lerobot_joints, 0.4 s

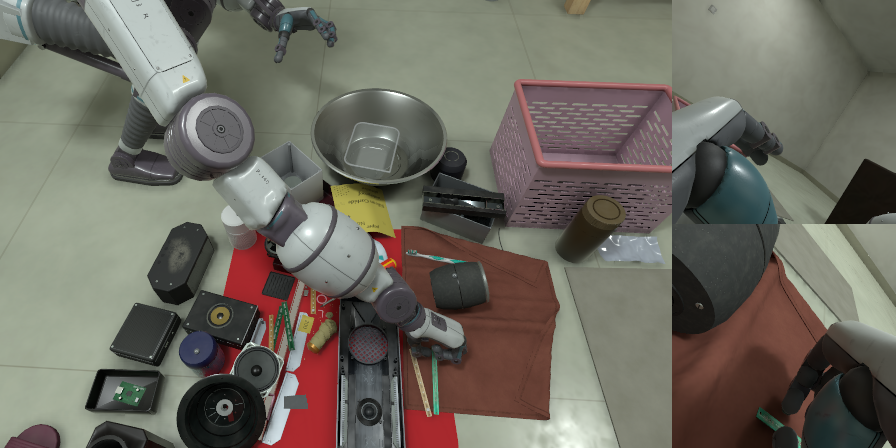R joints 82 37 -63 30 33 -9 28, 844 -629 15, 4 -27 -96, 100 -7 6, 6, tips 24 38 133, 27 74 135, 8 54 93. L joints 19 36 -22 114 -18 28 100, 488 55 348, 13 -98 -16, -91 -5 -40, 119, tips 21 13 152, 30 -130 154, 6 -130 154. Torso joints 49. Camera 631 -953 992, -3 57 -82, 100 6 0
{"right_j1.pos": 82.1, "right_j2.pos": 37.3, "right_j3.pos": -62.8, "right_j4.pos": 30.3, "right_j5.pos": 32.8, "right_j6.pos": -9.1, "right_j7.pos": 27.8, "right_grip.pos": 5, "right_thumb_x.pos": 24.1, "right_thumb_y.pos": 37.8, "right_thumb_z.pos": 133.0, "right_index_x.pos": 26.7, "right_index_y.pos": 73.6, "right_index_z.pos": 135.1, "right_middle_x.pos": 8.4, "right_middle_y.pos": 54.3, "right_middle_z.pos": 92.6, "left_j1.pos": 19.2, "left_j2.pos": 36.0, "left_j3.pos": -22.0, "left_j4.pos": 113.9, "left_j5.pos": -17.6, "left_j6.pos": 28.2, "left_j7.pos": 99.5, "left_grip.pos": 100, "left_thumb_x.pos": 21.4, "left_thumb_y.pos": 13.5, "left_thumb_z.pos": 151.9, "left_index_x.pos": 29.9, "left_index_y.pos": -129.6, "left_index_z.pos": 153.6, "left_middle_x.pos": 5.8, "left_middle_y.pos": -130.1, "left_middle_z.pos": 154.5, "t1.pos": 48.6}

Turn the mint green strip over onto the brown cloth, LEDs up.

{"right_j1.pos": 82.2, "right_j2.pos": 37.3, "right_j3.pos": -62.8, "right_j4.pos": 30.3, "right_j5.pos": 32.8, "right_j6.pos": -9.2, "right_j7.pos": 27.8, "right_grip.pos": 0, "right_thumb_x.pos": 24.2, "right_thumb_y.pos": 41.8, "right_thumb_z.pos": 133.1, "right_index_x.pos": 26.7, "right_index_y.pos": 74.9, "right_index_z.pos": 135.3, "right_middle_x.pos": 8.4, "right_middle_y.pos": 54.4, "right_middle_z.pos": 93.6, "left_j1.pos": 19.2, "left_j2.pos": 36.0, "left_j3.pos": -22.0, "left_j4.pos": 113.9, "left_j5.pos": -17.6, "left_j6.pos": 28.2, "left_j7.pos": 99.5, "left_grip.pos": 100, "left_thumb_x.pos": 21.3, "left_thumb_y.pos": 13.5, "left_thumb_z.pos": 151.9, "left_index_x.pos": 29.9, "left_index_y.pos": -129.5, "left_index_z.pos": 153.6, "left_middle_x.pos": 5.8, "left_middle_y.pos": -130.1, "left_middle_z.pos": 154.5, "t1.pos": 48.6}
